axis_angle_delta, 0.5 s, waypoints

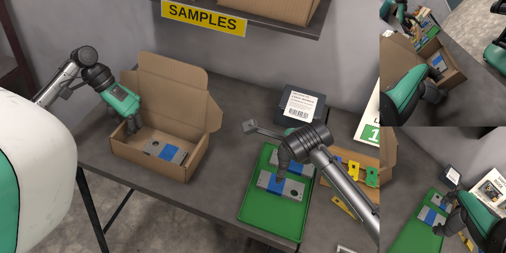R 564 -240 947, 0 1 -100, 100 4 0, 65, tips 15 7 124, 24 87 125, 7 87 125, -10 40 66, -21 39 59. L 544 174 884, 3 1 -100, 1 100 1, 4, tips 13 -37 123, 22 -56 124, 5 -56 124, -10 -44 55, -22 -42 51. Base. Camera 36 -227 1549, 64 27 -71, 42 -91 3

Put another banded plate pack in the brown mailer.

right position: 0.8 -1.2 -0.2; rotation: -0.85 -0.46 0.28 0.5; gripper: 6.5; thumb: 0.0 0.0 0.0; index: 0.0 0.0 0.0; middle: 0.0 0.0 0.0; ring: 0.0 0.0 0.0; little: 0.0 0.0 0.0
left position: 0.0 0.1 -0.7; rotation: -0.05 0.98 0.20 0.6; gripper: 0.0; thumb: 0.0 -2.8 -1.3; index: -0.2 1.2 -0.5; middle: 0.0 1.1 -0.6; ring: 0.0 0.1 0.1; little: 0.1 0.0 0.0
base: 0.0 0.0 0.0
